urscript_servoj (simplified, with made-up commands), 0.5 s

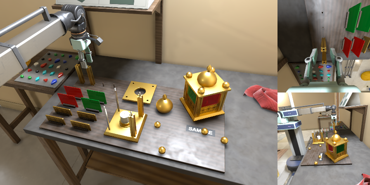R joints -84 92 168 182 0 -92 84, 130 805 149, 0 0 -100, 0 -100 0, 40. Torso joints 662. Camera 628 131 659, -26 70 -67, 95 30 -6
servoj([-1.4717, 1.6008, 0.168, 0.182, -0.0020, -1.6008, 1.4736])
rq_move(149)
set_torso([0.662])

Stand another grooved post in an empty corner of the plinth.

servoj([-1.4717, 1.5561, 0.168, 0.181, -0.0019, -1.5559, 1.4651])
